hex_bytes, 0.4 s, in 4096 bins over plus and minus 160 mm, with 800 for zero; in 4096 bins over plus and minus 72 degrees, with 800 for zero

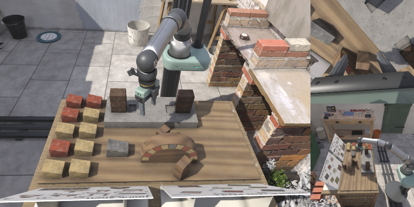R 14 667 652, 7 100 -7, 56 2 83, 72. Base. Camera 858, 5 70 71, 100 -7 0

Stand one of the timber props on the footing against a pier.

48F7E7A9B80F7C595358C800800800
